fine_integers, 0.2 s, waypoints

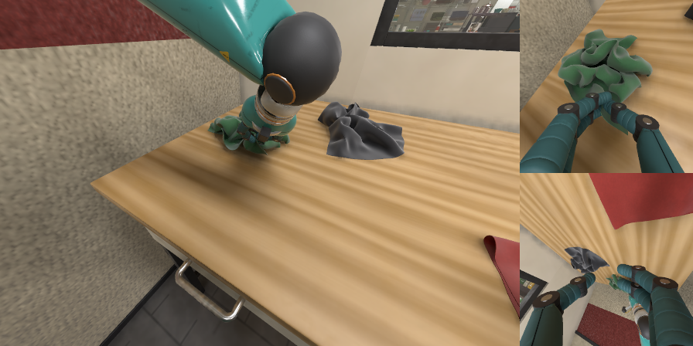R 404 -242 995, 50 50 -71, -86 35 -37, 30, tips 0 -24 145, 12 23 146, -12 23 146. L 495 210 865, 54 48 -69, 37 -87 -32, 0, tips 0 4 145, 12 -1 146, -12 -9 149. Base. Head 28 40. Camera 183 40 1053, 68 36 -64, 47 -88 0
40378,-24230,99508,-14458,18605,1154,3025,0,-2427,14534,1152,2317,14626,-1151,2301,14628,49509,21046,86518,-25145,-3376,-9066,0,0,359,14548,1151,-89,14624,-1151,-876,14886,0,0,0,4891,6988

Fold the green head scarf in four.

40381,-24213,99377,-14478,18598,1133,3021,0,-2384,14531,1151,2275,14621,-1152,2260,14623,48781,20304,87223,-25032,-3353,-8940,33,0,-503,14121,1152,504,14322,-1151,492,14360,8,-2,0,4886,6987
